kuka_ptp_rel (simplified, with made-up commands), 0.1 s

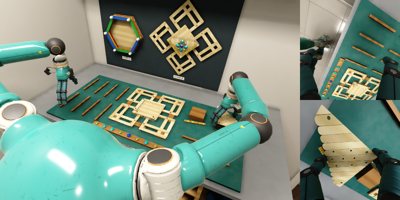R joints 100 70 -69 61 94 -90 -117, 620 -407 872, 0 1 -100, -65 76 1, 108, tips 0 -63 146, 12 62 148, -12 63 148. L joints 122 105 -81 124 -70 92 66, 392 338 983, 1 0 -100, 94 33 1, 126, tips 0 88 138, 12 -86 139, -12 -87 139. Torso joints 393. Base. Camera -162 -289 1507, 75 28 -60, 36 -93 2

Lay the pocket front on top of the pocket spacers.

R: PTP_REL {A1 0.33, A2 -0.29, A3 0.43, A4 3.24, A5 -0.18, A6 -0.44, A7 3.62}
R: GRIP(92.7)
L: PTP_REL {A1 -0.02, A2 0.07, A3 -0.01, A4 0.00, A5 0.00, A6 -0.02, A7 -0.07}
